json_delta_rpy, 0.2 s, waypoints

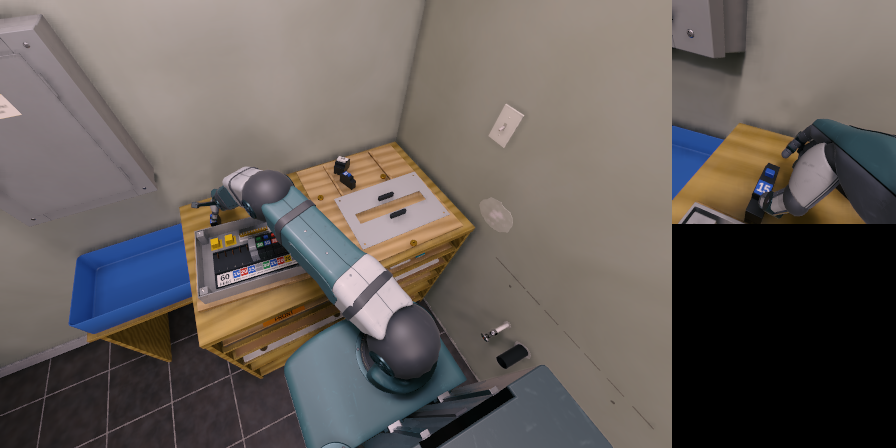R 764 297 88, 9 45 -89, 98 -19 0, 37, tips 15 11 124, 15 82 125, 6 44 74. Base. Head -24 54. Camera 7 143 870, 54 -24 -81, -41 -91 0

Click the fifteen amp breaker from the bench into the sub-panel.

{"arm": {"position": {"x": 1.5, "y": -0.9, "z": -0.9}, "rotation": {"roll": 0.0, "pitch": -0.1, "yaw": 0.0}, "thumb": {"thumb_x": 0.1, "thumb_y": 0.0, "thumb_z": 0.0}, "index": {"index_x": 0.0, "index_y": -0.1, "index_z": 0.0}, "middle": {"middle_x": -0.4, "middle_y": 0.0, "middle_z": -0.3}}, "base": {"forward": -0.1, "left": 0.0, "turn_left": 0.0}, "head": {"pan": 0.1, "tilt": 0.0}}
